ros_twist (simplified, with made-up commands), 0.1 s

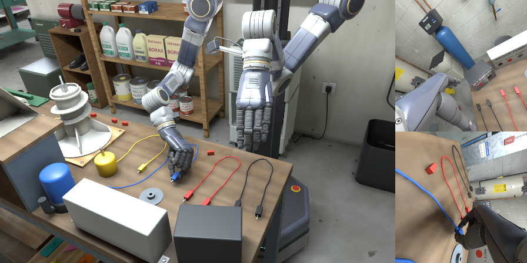R 481 -239 31, 55 -14 -82, 24 97 0, 2, tips 15 35 124, 16 61 125, 6 44 70, -10 40 62, -21 40 56. L 532 -27 251, 0 0 -100, -100 0 0, 96, tips 15 12 123, 21 -106 124, 4 -106 125, -13 -107 122, -28 -104 102. Base. Camera 1137 28 675, -79 -23 -57, -23 97 -7

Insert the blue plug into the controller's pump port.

right_twist: {linear: {x: 0.001, y: -0.002, z: 0.056}, angular: {x: 0.00, y: 0.00, z: 0.00}}
right_gripper: {position: 0.000}
right_thumb: {thumb_x: 0.000, thumb_y: 0.000, thumb_z: 0.000}
right_index: {index_x: 0.000, index_y: 0.000, index_z: 0.000}
right_middle: {middle_x: 0.000, middle_y: 0.001, middle_z: -0.011}
right_ring: {ring_x: 0.000, ring_y: 0.000, ring_z: 0.000}
right_little: {little_x: 0.000, little_y: 0.000, little_z: 0.000}
left_twist: {linear: {x: 0.000, y: 0.000, z: 0.000}, angular: {x: 0.00, y: 0.00, z: 0.00}}
left_gripper: {position: 0.096}
left_thumb: {thumb_x: 0.000, thumb_y: 0.000, thumb_z: 0.000}
left_index: {index_x: 0.000, index_y: 0.000, index_z: 0.000}
left_middle: {middle_x: 0.000, middle_y: 0.000, middle_z: 0.000}
left_ring: {ring_x: 0.000, ring_y: 0.000, ring_z: 0.000}
left_little: {little_x: 0.000, little_y: 0.000, little_z: 0.000}
cmd_vel: {linear: {x: 0.000, y: 0.000}, angular: {z: 0.00}}
